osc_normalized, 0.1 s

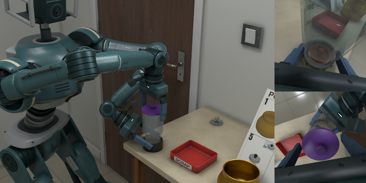R 430 71 155, -1 0 -100, -88 48 1, 102. L 429 71 30, 87 10 -47, 12 -99 0, 78. Base. Camera 903 -986 781, -41 81 -43, 89 45 -1

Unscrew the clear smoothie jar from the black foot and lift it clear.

[0.005, 0.001, -0.005, -0.011, 0.000, -0.323, -0.86, 0.000, 0.000, 0.000, 0.000, 0.000, 0.000, -0.18, 0.000, 0.000, 0.000]
